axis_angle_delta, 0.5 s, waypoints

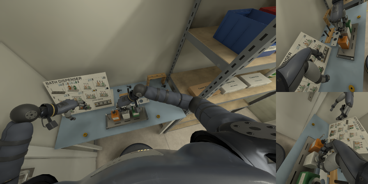R 404 10 144, 0 0 -100, 18 98 0, 24, tips 15 27 124, 24 65 125, 6 66 125, -10 40 60, -21 40 54. L 411 274 216, 0 0 -100, -71 71 0, 62, tips 15 -8 125, 24 -85 125, 6 -85 125, -10 -40 66, -21 -39 60. Base. Camera 120 -17 739, 56 -13 -82, -23 -97 0

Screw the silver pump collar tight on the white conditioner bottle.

right position: 0.0 -0.1 -0.1; rotation: 0.00 -0.01 -1.00 63.5; gripper: 0.9; thumb: 0.2 1.6 -0.4; index: -0.1 -0.8 -0.2; middle: 0.0 -0.8 -0.2; ring: -0.1 0.2 -0.3; little: 0.0 0.1 -0.2
left position: 0.0 0.0 0.0; gripper: 6.2; thumb: 0.0 0.0 0.0; index: 0.0 -0.1 0.0; middle: 0.0 0.0 0.0; ring: 0.0 0.0 -0.1; little: 0.0 0.0 0.0
base: 0.0 0.0 0.0
